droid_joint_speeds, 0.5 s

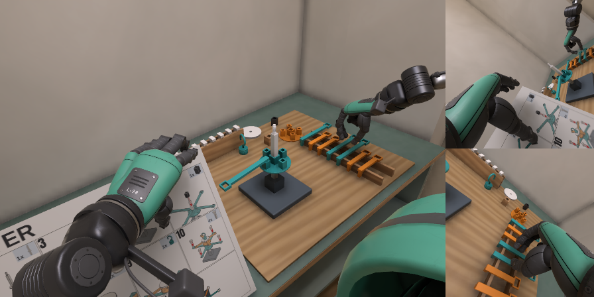R joints 100 87 -108 133 44 -54 61, 448 -280 98, 8 0 -100, 100 1 8, 18, tips 15 30 125, 23 63 126, 6 63 125, -10 40 66, -22 39 60. L joints -5 40 37 134 101 -67 -46, 405 250 266, 54 -39 -74, -34 70 -62, 96, tips 15 12 123, 21 -106 124, 4 -106 125, -13 -107 122, -28 -104 102. Torso joints 254. Base. Camera 75 360 565, 70 -43 -57, -57 -82 -9

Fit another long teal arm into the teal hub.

[-0.07, 0.04, -0.04, -0.04, -0.08, 0.11, 0.00, 0.81, 0.000, 0.000, 0.000, 0.000, 0.000, 0.000, 0.000, 0.000, 0.000, 0.000, 0.000, 0.000, 0.000, 0.000, 0.000, 0.00, 0.00, 0.00, 0.00, 0.00, 0.00, 0.00, 0.00, 0.000, 0.000, 0.000, 0.000, 0.000, 0.000, 0.000, 0.000, 0.000, 0.000, 0.000, 0.000, 0.000, 0.000, 0.000, 0.000, 0.000, 0.000, 0.000]
